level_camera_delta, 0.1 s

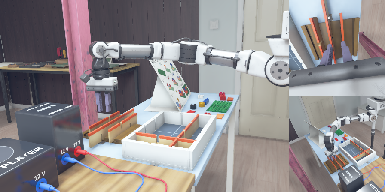R -167 272 965, 1 100 -1, -94 1 35, 24. Base. Camera 385, -1 23 97, 100 4 0

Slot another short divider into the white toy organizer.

R485507510501510501500 B500500500
